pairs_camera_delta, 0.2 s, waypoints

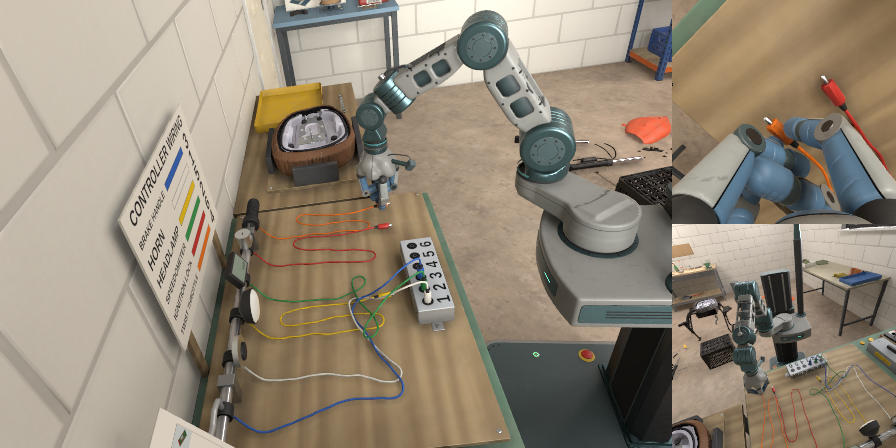R 120 -62 1296, 13 79 60, -97 21 -7, 0, tips 0 18 133, 13 0 159, 0 -20 97, -14 0 159. Base. Camera 790, -12 -79 -60

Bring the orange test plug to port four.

position x=+1 y=-7 z=-5 rotation rx=-0.1 ry=-0.8 rz=-0.6 thumb thumb_x=+0 thumb_y=+7 thumb_z=-6 index index_x=-9 index_y=+0 index_z=-4 middle middle_x=+0 middle_y=-4 middle_z=+1 ring ring_x=+11 ring_y=+0 ring_z=-5 | base forward=+0 left=+0 turn_left=+0.0
